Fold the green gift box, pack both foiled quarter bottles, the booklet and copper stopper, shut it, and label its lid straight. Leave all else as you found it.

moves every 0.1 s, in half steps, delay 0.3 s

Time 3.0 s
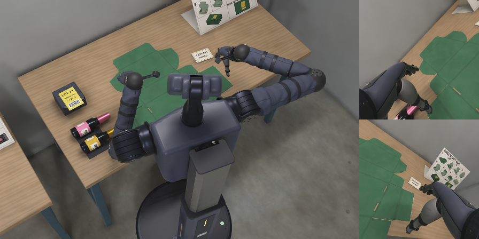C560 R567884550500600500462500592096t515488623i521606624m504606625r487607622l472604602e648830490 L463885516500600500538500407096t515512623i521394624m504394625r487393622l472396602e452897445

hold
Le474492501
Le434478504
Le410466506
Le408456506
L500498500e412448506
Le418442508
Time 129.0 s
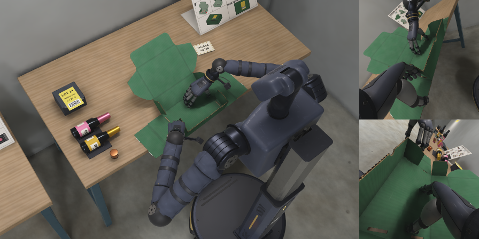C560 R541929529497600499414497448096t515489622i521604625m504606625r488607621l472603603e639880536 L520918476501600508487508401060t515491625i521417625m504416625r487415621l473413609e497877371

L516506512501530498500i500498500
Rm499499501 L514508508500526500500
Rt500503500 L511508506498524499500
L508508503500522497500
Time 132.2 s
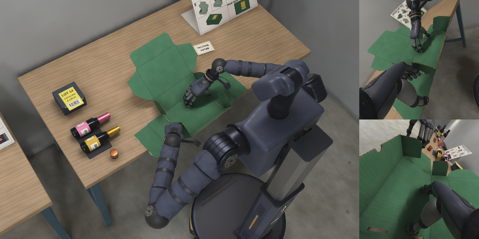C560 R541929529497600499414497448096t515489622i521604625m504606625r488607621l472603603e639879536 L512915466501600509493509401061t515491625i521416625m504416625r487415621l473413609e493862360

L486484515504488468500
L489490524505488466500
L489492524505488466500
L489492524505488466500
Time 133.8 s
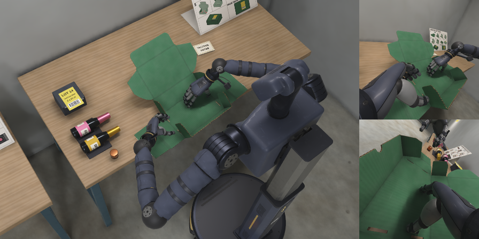C560 R541929529497600499414497448096t515489622i521604625m504606626r488607621l472603603e639879536 L505900479573557538539510408060t515491625i521416625m504416625r487415621l473413609e494864362

Rm499499500 L495496524507488468500
L494496518505490474500
L495498514503494480500
L496500509503496490500
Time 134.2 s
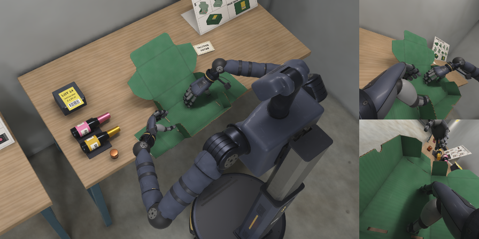C560 R541929529497600499414497448096t515489622i521604625m504606625r488607621l472603603e639879536 L505898484582532548550502413060t515491625i521416625m504416625r487415621l473413609e499873365

hold
hold
hold
hold
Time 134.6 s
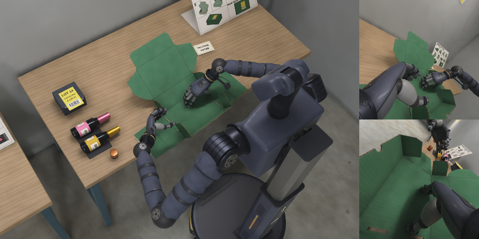C560 R541929529498600499414498448096t515489622i521604625m504607625r488607621l472603603e639879536 L504897486582526550552500415060t515491625i521416625m504416625r487415621l473413609e501876366

Rm498499502 Li500499500
Lt500503501i500495501m500498501r500504500l500501500
Lt500511500i501488501m501491501r501521493l501514501
Lt500517499i502482499m502484500r502542470l504534491
Rm499499501 Lt500517498i502485498m502482500r502539452l507546468
Lm501487499r502521458l504531455
Rt501503500 Ll502512464
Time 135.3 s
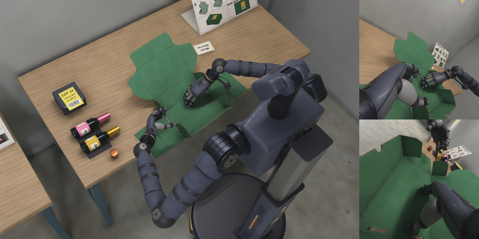C560 R541929529497600499414497448096t515489622i521604625m504606625r488607621l472603603e639879536 L504897486582526550552500415081t515501625i522403626m505407626r488439612l474430609e501876366

Li500499500l500500481
Lr500500498
Lr500499496l500500497
Lr500500498
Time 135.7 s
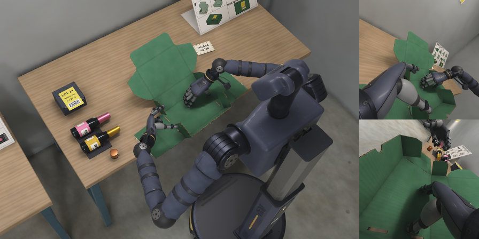C560 R541929529497600499414497448096t515489622i521604625m504607625r488607621l472603603e639879536 L504897486582526550552500415096t515512623i524394624m506394625r490460570l479461563e501876366

Lr500500498
Lr500500499
hold
Rm499498501
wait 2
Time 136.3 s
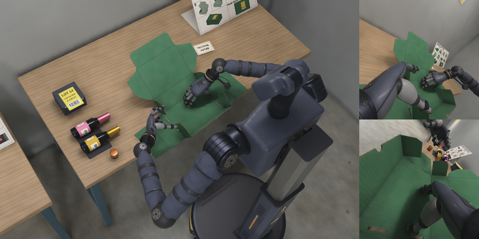C560 R541929529497600499414497448096t516489622i521604625m504606625r488607621l472603603e639879536 L504897486582526550552500415096t515512623i523395625m506394625r490460566l478461560e501876366

hold
hold
hold
Rt501502501
hold
Rm498497502
hold
hold
hold
R504520501m499499501
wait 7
Rm499499500
hold
hold
hold
hold
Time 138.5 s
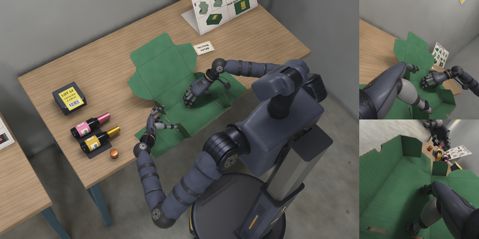C560 R541929529497600499414497448096t515489622i521604625m504606625r488607621l472603603e639879536 L504897486582526550552500415096t515512623i523395625m506394625r490460566l478461560e501876366

hold
hold
Rm499499502
hold
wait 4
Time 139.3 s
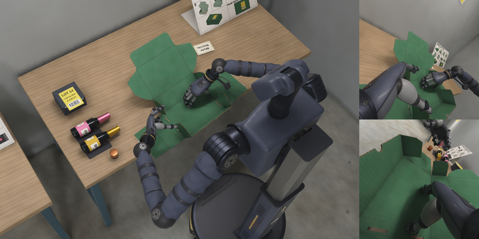C560 R541929529497600499414497448096t516490622i521604625m504607625r488607621l472603603e639879536 L504897486582526550552500415096t515512623i523395625m506394625r490460566l478461560e501876366

hold
hold
Rm499498501
hold
hold
Rt502502500
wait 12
Rm499498502
hold
hold
hold
hold
hold
Rm498498501
L498502506498500499500t500496501i500505501m500505500
L493504520499496494500t500489501i500512501m500512500
L485504536498490489500i500511500m500513500
L480506553499484484500t500487500m500512500
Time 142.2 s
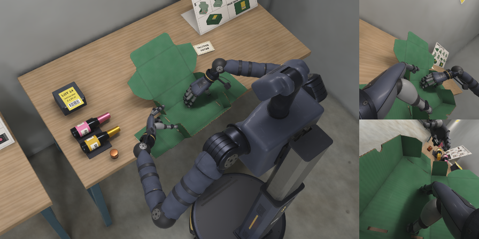C560 R541929529497600499415497448096t516490622i521604625m504607626r488607621l472603603e639879536 L504897486582526550552500415096t515512623i523395625m506394625r490460566l478461560e501876366

L476506565498482483500t500490500i500507499m500505500e487518543
L477508568496482482500t500494500i500504500m500505500e484516548
L478508566499480482500i500501500m500501500e488516546
L487516558500484487500t500493500i500502500m500504500r500500499l501500499e497518540
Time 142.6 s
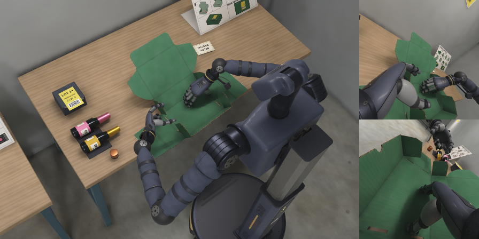C560 R541929529497600499415497448096t516490622i521604625m504607626r488607621l472603603e639879536 L501898495580519557559494419074t515498624i523408625m506409625r490460566l478461560e499880374

Rm499498501 L495526544499490492500t500499500
L502532527499494494500t500495500i500503500m500503500
L505534514t500502500i501501500m500501500
Rt502502501 L504530505
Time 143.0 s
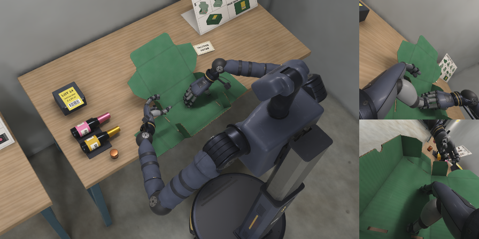C560 R541929529497600499415497448096t516490622i521604625m504607625r488607621l472603603e639879536 L498900508574511566567486427064t515491624i523412625m506413625r490460566l479461560e499885383

Rm499497501 L500524503
L499516502
L500506500
L505500494502500501500
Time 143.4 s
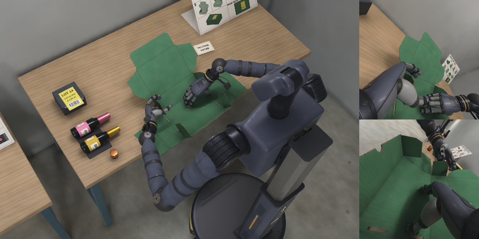C560 R541929529497600499415497448096t516489622i521604625m504606625r488607621l472603603e639879536 L499906511573509567568485428062t515492624i524414625m506414625r490460566l479461559e503889386

L511500486504500505500
L515500484505500506500
L518500483506500505500
Rm499498501 L517500480505500504500
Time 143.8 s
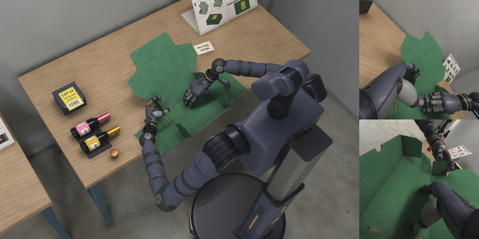C560 R541929529497600499415497448096t516489622i521604625m504606625r488607621l472603603e639879536 L500907510573509567568487428063t515492624i524414625m506414625r490460566l479461559e505890384

Rt503502500 L518502479
L517502480
Rm499498501 L517502480
L517504480496500495500
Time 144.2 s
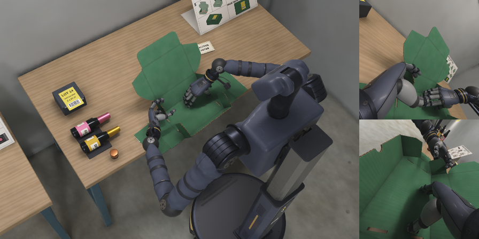C560 R541929529497600499415497448096t516489622i521604625m504606625r488607621l472603603e639879536 L504906505573510568569493428063t515492624i524414625m507413625r490460566l479461559e510891379

L517506480495500494500
L515506484493500492500
L512508487492500491500
L510508490492500491500
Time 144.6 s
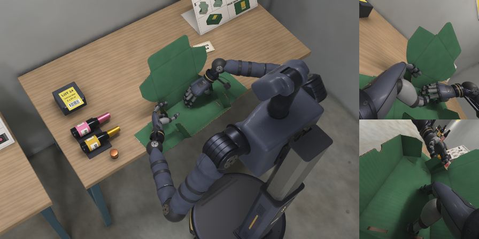C560 R541929529498600499415497448096t516490622i521604625m504607625r488607621l472603603e639879536 L508906500573510568569491428063t515492624i524414625m507413625r490460566l479461559e511889374

L507508490490500493500
L507508490490502493500m499500501
Rm499497502 L506508492493502492500m498499501
L502506497495500494500
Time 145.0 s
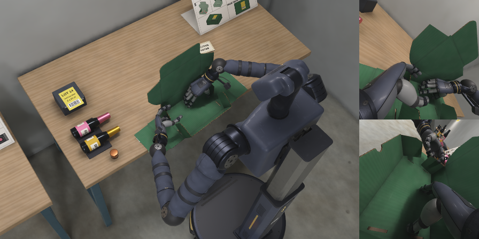C560 R541929529498600499415498448096t516490622i521604625m504607625r488607621l472603603e639879536 L511907497573510568568484429063t515492624i524414625m507415625r490460566l479461559e508885370

Rl499502499 Lm497501500
hold
Rl499502499
Lm497502499
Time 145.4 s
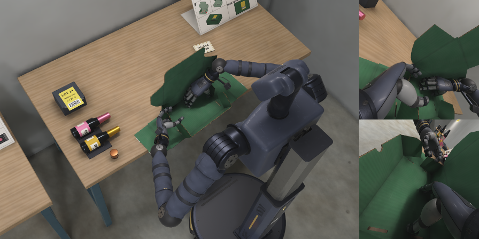C560 R541929529497600499415497448096t516490622i521604625m504607625r488607621l473603603e639879536 L512907496574510567567479429064t515492624i524414625m508413626r490460566l479461559e506883369

Lm496502499
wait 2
R504502501
R507478498
R508444496498506499500t499499501
R512414494496512505500t497497501m501501499l500499500 Lm496500500
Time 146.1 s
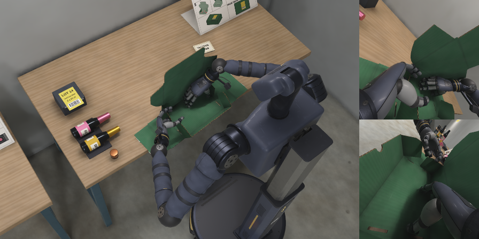C560 R541929529498600499415498448096t518490622i521604625m503607626r488607621l472605602e640879536 L512907496574510567567480429063t515492624i524414625m507414625r490460566l479461559e506883369

R517406488496518509500
R522410484494522511500m501502499 Lm496499501
R529438482493528512500l500499501
R535470477496532512500
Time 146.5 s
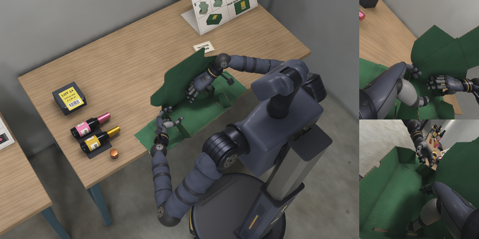C560 R544912527494600498411494456096t516488623i521604625m504605626r488607621l472604602e645876539 L512907496574510567567480429063t515492624i524414625m506415625r490460566l479461559e506883369

R539490475497534510500 Lm497499500
R539496475497532510500l500501500
R534498478497528508500
R526500482498522506500
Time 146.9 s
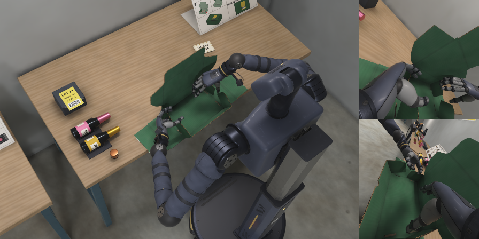C560 R551903523485599497404484478096t515488623i521604625m504606626r488607621l472603603e659876536 L512907496574510567567480429063t515492624i524414625m506414626r490460566l479461559e506883369

R514502491500512503500
R505500496500504500500
Lm497499499
R497502500
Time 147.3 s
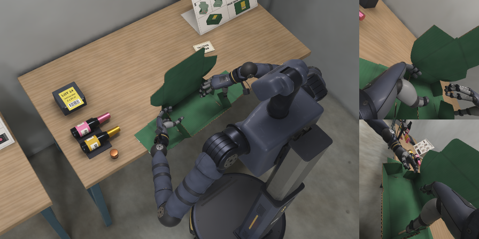C560 R557903519479598499402479495096t515488623i521604625m504606626r488607621l472603603e668878531 L512907496574510567567480429063t515492624i524414625m506414626r490460566l479461559e506883369

Rt507499500i500505498m500505499r499504499l499502499
Rt516489495i501507497m500516495r498515494l497505497
Rt515482491i502506497r497515494l496504498
Rt513482490i503506497m500515494r497514493l496504497
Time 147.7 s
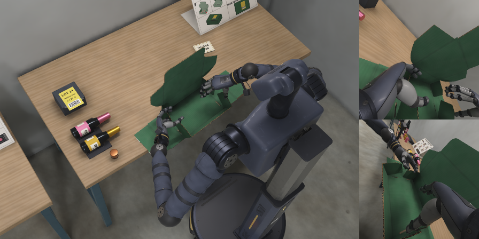C560 R557903518479598499402479495096t517488623i521605625m504607625r487608621l472603603e668878531 L512907496574510567567480429063t515492624i524414625m506414625r490460566l479461559e506883369

Rt510489492i502506497m500515493r498514491l497504497 Lm496498501
Rt512495495m500515492r498513491l498504497
Rt513498496i501506497m500512493r499513490l497506495
Rt511499496i501506497m500509495r499511490l498506495
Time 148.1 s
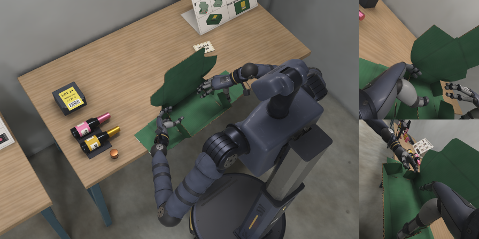C560 R557903519480598499402479495096t535469614i523608624m504627618r484627613l468608600e668878531 L512907496574510567567480429063t515492624i524414625m506414625r490460566l479461559e506883369

Rt515498493i501506497m500506496r499509491l498506495
Rt515498493i500506497m500505497l498506494 Lm497499500
Ri500506497m500505497l498504495
Rt512500494i500506497l498504496
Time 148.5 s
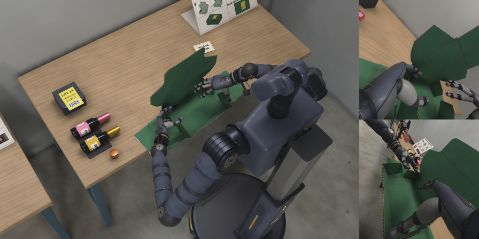C560 R557903518480598499402479495096t551469609i524610623m504641611r483643600l465616594e668878531 L512907496574510567567480429063t515492624i524414625m506414626r490460566l479461559e506883369

Rt513497489i501506497m500503498
Rt513496489i501506497m500504498
R509510492499500502500t513499489i501506497m500504498l499503496
R522522477499502504500t511501492i500506497m500504497l499503496
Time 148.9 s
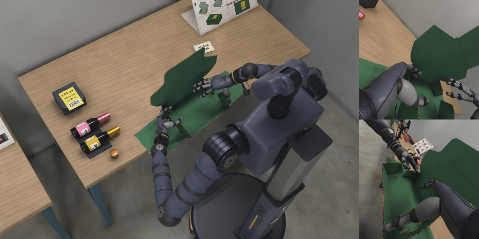C560 R557903518480598499402479495096t570474604i524613621m504646607r482645597l463620590e668878531 L512907496574510567567480429063t515492624i524414625m506414626r490460566l479461559e506883369

R539534459500504507500t512501489i500506496m501503496l499503496
R551544446500506510500t511501489i500506496
R557548441500506510500t511501487i501506496l499503496
R556550439500504510500t511503488l499503496
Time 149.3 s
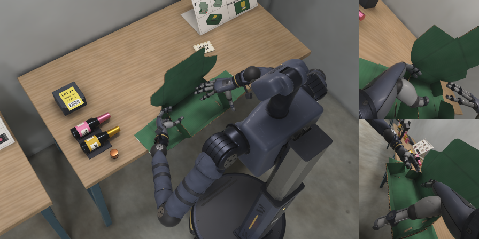C560 R562907513476597499403476496096t586477593i524619618m504652604r482645597l462621588e675879526 L512907496574510567567480429063t515492624i524414625m506414626r490460566l479461559e506883369

R557550438500504510500t510504489i501506496l499503496 Lm496499499
R558546436500506510500t508504490i500506496l499503496
R558540436498506509500t509504488i500506496
R558538436501506506500t508504488i500506496
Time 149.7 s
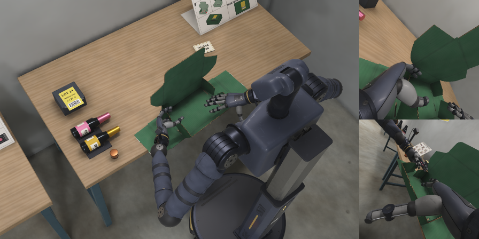C560 R574918500468595500405468500096t600480578i525623616m505653601r482645597l462623585e692877511 L512907496574510567567480429063t515492624i524414625m506414625r490460566l479461559e506883369

R544540448501508498500t506503489i501505495 L498510499
R521542466500512490500t506501485i501505495 Lm497499501
R496536492498512489500t505502486i501505495
R479526514497508490500t505504488
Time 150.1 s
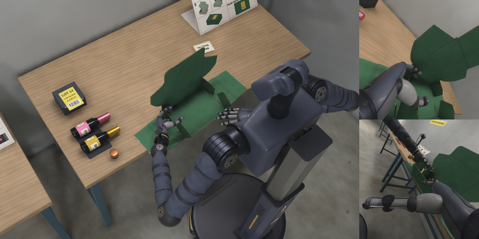C560 R586926487464593502407464505096t611489565i525629612m505653601r482645597l461625583e704873491 L512907496574510567567480429063t515492624i524414625m506414625r490460566l479461559e506883369

R474508528t505505487i500505495
R474490531500500497500t504505489i500505496l500499500
R478484526t503505486i500505495l499500499
R479486522t502503485i501505495l499499501 Lm496499500
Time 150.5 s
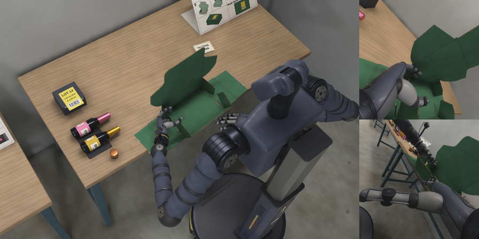C560 R584931488470595503405470512096t618493549i526631610m505653601r482645597l461626582e700879488 L512907496574510567567480429063t515492624i524414625m507414626r490460566l479461559e507883369

R486490515i501505495l500498502
Rt501502495r499503497l501498503
Ri500505495r499503496
Ri500505495r498504496
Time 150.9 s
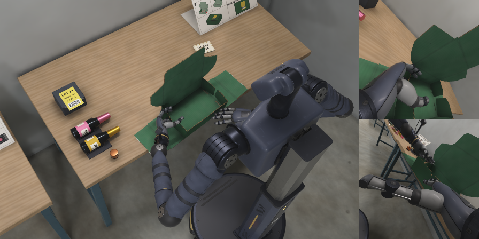C560 R580929493471596503405471511096t622500532i526634607m505653601r483644599l461624583e696881493 L512907496574510567567480429063t515492624i524414625m506414626r490460566l479461559e507883369

Ri500505495
Ri501505495r498502498
Ri501504495r498499500
Ri501504495r499500500 L498510499497500498500
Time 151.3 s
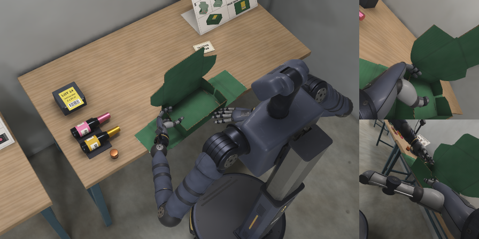C560 R580928493471596503405471511096t622501532i526640602m505653601r482647595l462623585e696881493 L512907496574510567567480429063t515492624i524414625m506414626r490460566l479461559e507883369

Ri500504495r499501498 L498510499500500500500
Ri500504495r500498501 L498512499502500501500e512508501
Ri500503496r501499501 L500512500502500501500m496499499e512508501
Rr502497503 L498512499502500501500e517512500
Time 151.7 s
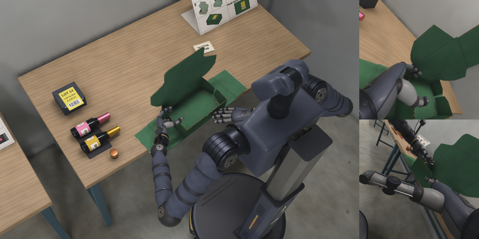C560 R580928493471596503405471511096t622501532i527643598m505653601r481646596l462623585e696881493 L512907496574510567567481429063t515492624i524414625m506414626r490460566l479461559e508884369

Rr502498503 L498512499503500502500e520514500
Rr501498503 L498512499503500502500
Rr500498504 L498512499502500501500m497497500
Rr498499502 L498512499502498501500
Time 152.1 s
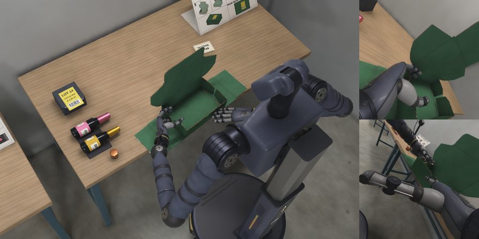C560 R580928493471596503405471511096t622501532i527644596m505653601r484644598l462623585e696881493 L512908496573510567568487428063t515492624i524414625m506415625r490460566l479461559e511887370

Rr496501498 L498512499503498502500m497497501
Rr495504495 L498512499503500502500
Rr495504495 L497510500503500502500
Rr497504494 L497510500503500502500m497499500
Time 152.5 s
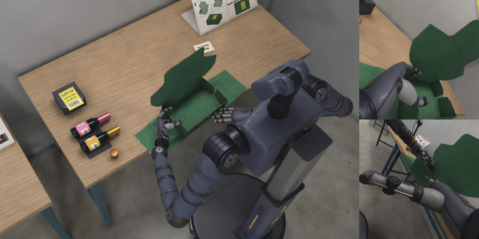C560 R580928493471596503405471511096t622501532i527644596m505653601r483642601l462623585e696881493 L513908495573510568569493428063t515492624i524414625m506414625r490460566l479461559e516890370

Rr501504494 L497510500503500502500
Rr504504494 L498510499503500502500
Rr507505494 L498510499503500502500
Rr507505494 L497510500503500502500m498499500
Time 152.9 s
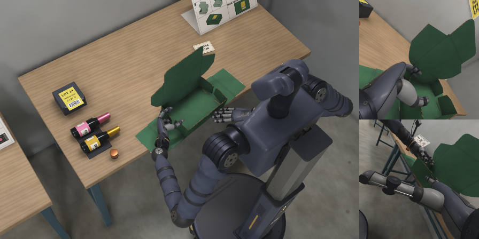C560 R580928493471596503405471511096t622501532i527644596m505653601r479645598l462623585e696881493 L513909495573510568568498427063t515492624i524414625m506413625r490460566l479461559e520892371

Rr501504494 L497510500503498502500
Rr497499501 L498510499503498502500t498500500m498500500
Rr496496505 L500510500502500504500
Rr497495506 L499510502504500505500
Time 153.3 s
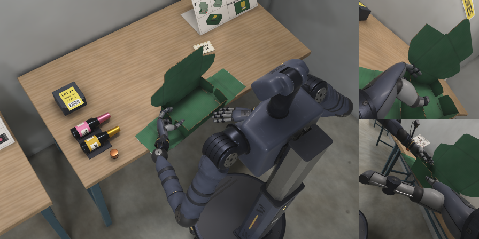C560 R580928493471596503405471511096t622501532i527644596m505653601r487650592l462623585e696881493 L513910495572510569569504427064t517492624i524414625m506413625r490460566l479461559e524894372

L497510500505500504500t495502500
L500512500505500504500m499500500
L503512500504500505500t493503499
L504512501504500505500t492504499
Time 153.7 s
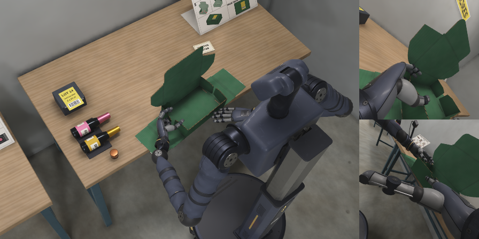C560 R580928493471596503405471511096t622501532i527645596m505653601r482645597l462623585e696881493 L512910495572510569568509428061t519490625i524414625m505414625r490460566l479461559e527896374

L508514506t490506499
L511516508502500501500t489508499m500499500
L508516506t488509499
Lt487510499
